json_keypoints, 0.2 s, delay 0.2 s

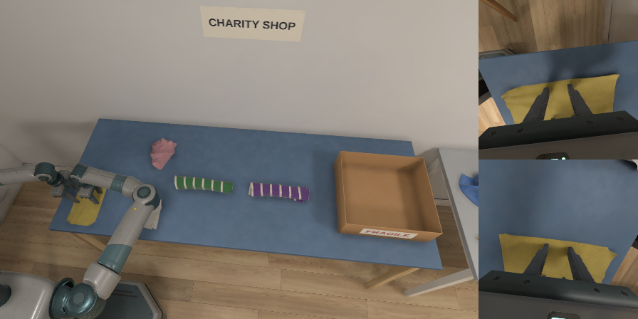R 578 22 837, -1 12 -99, -100 -3 0, 49. L 574 126 837, 1 -12 -99, 100 3 0, 48. Base. Camera 3 -807 2245, 53 7 -85, 10 -99 -2
{"right": {"points": [578.7, 7.2, 956.6, 612.4, 22.8, 837.3, 543.3, 20.9, 837.6]}, "left": {"points": [573.0, 140.1, 956.3, 607.6, 126.7, 837.3, 539.8, 124.6, 837.1]}, "base": [0.0, 0.0, 0.000]}

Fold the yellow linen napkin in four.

{"right": {"points": [578.5, 8.3, 951.6, 612.2, 23.9, 832.4, 543.0, 21.9, 832.7]}, "left": {"points": [573.7, 139.4, 951.2, 608.3, 126.1, 832.1, 540.6, 124.0, 832.0]}}
